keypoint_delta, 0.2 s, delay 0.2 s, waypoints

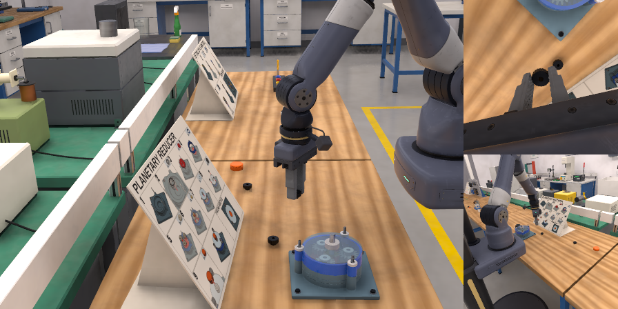R 127 521 1120, 1 100 1, -59 1 -81, 25. Base. Camera 655, -1 36 93, 100 3 0

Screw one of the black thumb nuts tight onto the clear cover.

R497503400476500495524499500 B500499500
